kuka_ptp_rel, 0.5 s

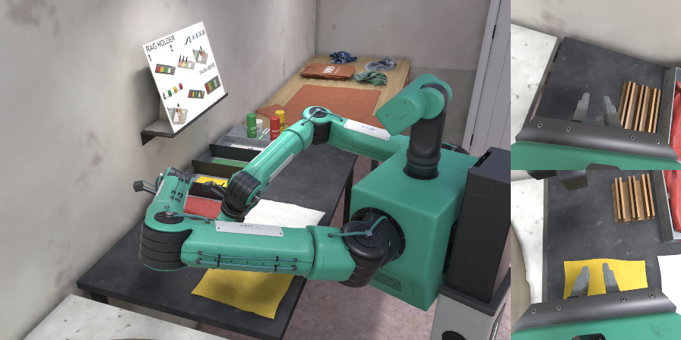R joints 100 -11 -97 87 -106 74 -104, 521 254 121, 41 20 -89, 44 -90 0, 26. L joints 109 49 -115 98 71 -70 80, 700 344 120, 44 22 -87, 44 -90 0, 26. Torso joints 552. Base. Camera -295 975 922, 59 -66 -47, -75 -66 -3

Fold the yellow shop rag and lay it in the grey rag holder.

R: PTP_REL {A1 0.45, A2 0.45, A3 -0.24, A4 4.51, A5 -0.68, A6 1.36, A7 4.93}
R: GRIP(61.5)
L: PTP_REL {A1 0.17, A2 1.37, A3 0.20, A4 4.84, A5 -1.28, A6 -1.03, A7 2.46}
L: GRIP(61.8)
